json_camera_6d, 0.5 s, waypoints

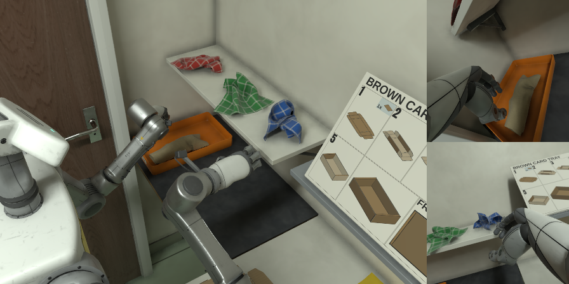R 68 37 1132, 17 -15 97, 93 -32 -21, 39, tips 14 23 135, 25 78 135, 6 78 135, -11 79 131. L -191 -42 1554, 3 65 76, -17 75 -64, 38, tips 14 -24 134, 25 -78 135, 6 -78 135, -11 -78 131. Base. Camera 1108, -1 -77 -64
{"right": {"position": [0.068, 0.037, 1.132], "rotation": [-0.340, -0.937, -0.084, 0.925, -0.317, -0.209], "gripper": 0.039, "thumb": [0.014, 0.023, 0.135], "index": [0.025, 0.078, 0.135], "middle": [0.006, 0.078, 0.135], "ring": [-0.011, 0.079, 0.131]}, "left": {"position": [-0.191, -0.042, 1.554], "rotation": [0.986, 0.107, -0.131, -0.167, 0.752, -0.638], "gripper": 0.038, "thumb": [0.014, -0.024, 0.134], "index": [0.025, -0.078, 0.135], "middle": [0.006, -0.078, 0.135], "ring": [-0.011, -0.078, 0.131]}, "base": [0.000, 0.000, 0.000]}

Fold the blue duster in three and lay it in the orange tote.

{"right": {"position": [0.114, -0.010, 1.140], "rotation": [0.116, -0.933, -0.341, 0.897, 0.246, -0.367], "gripper": 0.039, "thumb": [0.014, 0.023, 0.135], "index": [0.025, 0.079, 0.136], "middle": [0.006, 0.078, 0.135], "ring": [-0.011, 0.079, 0.131]}, "left": {"position": [-0.191, -0.042, 1.554], "rotation": [0.986, 0.107, -0.132, -0.167, 0.751, -0.638], "gripper": 0.038, "thumb": [0.014, -0.024, 0.134], "index": [0.025, -0.078, 0.135], "middle": [0.006, -0.078, 0.135], "ring": [-0.011, -0.078, 0.131]}, "base": [0.000, 0.000, 0.000]}
